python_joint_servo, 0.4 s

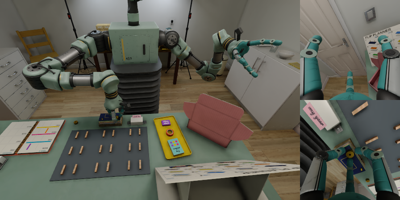R joints 83 37 -97 129 110 -102 -172, 365 -132 60, 0 0 -100, 45 -89 0, 29, tips 0 -22 147, 19 11 146, -20 11 147. L joints 12 49 43 141 76 -97 144, 438 488 394, 98 17 -7, 17 -98 7, 142, tips 0 82 147, 71 -41 147, -71 -41 147. Torso joints 350. Base. Camera 914 -15 627, -76 10 -64, 12 99 1
right.servo_j([1.451, 0.641, -1.696, 2.252, 1.924, -1.783, -3.001])
right.gripper.move(0.029)
right.move_thumb(0.000, -0.022, 0.147)
right.move_index(0.019, 0.011, 0.146)
right.move_middle(-0.020, 0.011, 0.147)
left.servo_j([0.218, 0.852, 0.752, 2.455, 1.332, -1.698, 2.512])
left.gripper.move(0.142)
left.move_thumb(0.000, 0.082, 0.147)
left.move_index(0.071, -0.041, 0.147)
left.move_middle(-0.071, -0.041, 0.147)
torso.move(0.350)
base.move(0.000, 0.000, 0.000)

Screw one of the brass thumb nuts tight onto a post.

right.servo_j([1.450, 0.641, -1.695, 2.252, 1.924, -1.783, -3.000])
right.gripper.move(0.017)
right.move_thumb(0.000, -0.016, 0.147)
right.move_index(0.015, 0.008, 0.146)
right.move_middle(-0.015, 0.008, 0.147)
